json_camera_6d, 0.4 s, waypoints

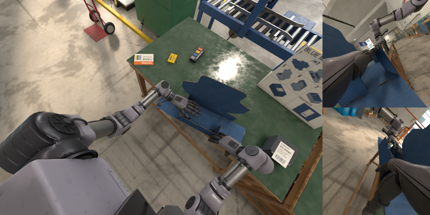R 331 227 720, 0 36 93, -64 -72 27, 96, tips 15 -12 123, 26 106 124, 5 106 126, -15 94 125, -40 102 103. L 157 40 810, 46 63 62, -72 -15 68, 30, tips 58 -103 74, 30 -143 97, 5 -153 102, -20 -144 97, -44 -120 87. Base. Camera 1597, 0 -36 -93
{"right": {"position": [0.331, 0.227, 0.720], "rotation": [-0.770, 0.596, -0.229, -0.638, -0.720, 0.273], "gripper": 0.096, "thumb": [0.015, -0.012, 0.123], "index": [0.026, 0.106, 0.124], "middle": [0.005, 0.106, 0.126], "ring": [-0.015, 0.094, 0.125], "little": [-0.040, 0.102, 0.103]}, "left": {"position": [0.157, 0.040, 0.810], "rotation": [-0.528, 0.758, -0.384, -0.716, -0.154, 0.681], "gripper": 0.030, "thumb": [0.058, -0.103, 0.074], "index": [0.030, -0.143, 0.097], "middle": [0.005, -0.153, 0.102], "ring": [-0.020, -0.144, 0.097], "little": [-0.044, -0.120, 0.087]}, "base": [0.000, 0.000, 0.000]}

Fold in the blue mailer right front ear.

{"right": {"position": [0.381, 0.209, 0.730], "rotation": [-0.742, 0.624, -0.246, -0.671, -0.691, 0.269], "gripper": 0.096, "thumb": [0.015, -0.012, 0.123], "index": [0.026, 0.106, 0.124], "middle": [0.005, 0.112, 0.124], "ring": [-0.018, 0.127, 0.112], "little": [-0.040, 0.103, 0.102]}, "left": {"position": [0.153, 0.052, 0.822], "rotation": [-0.535, 0.750, -0.388, -0.729, -0.177, 0.661], "gripper": 0.030, "thumb": [0.057, -0.102, 0.076], "index": [0.031, -0.142, 0.098], "middle": [0.005, -0.152, 0.103], "ring": [-0.020, -0.144, 0.097], "little": [-0.044, -0.122, 0.085]}, "base": [0.000, 0.000, 0.000]}
